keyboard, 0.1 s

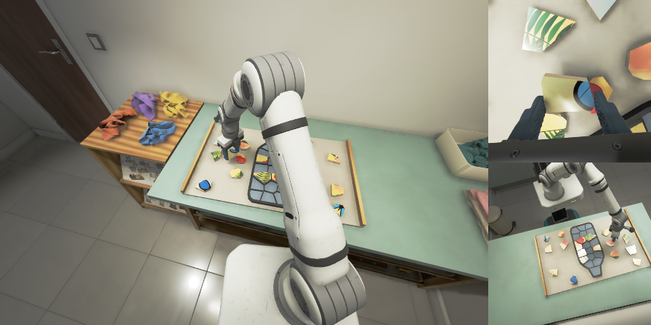R -56 663 576, -1 100 0, 70 1 71, 58. Base. Camera 739, 0 79 62, 100 0 0

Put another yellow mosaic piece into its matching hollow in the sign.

> d18 w5 e8 x16
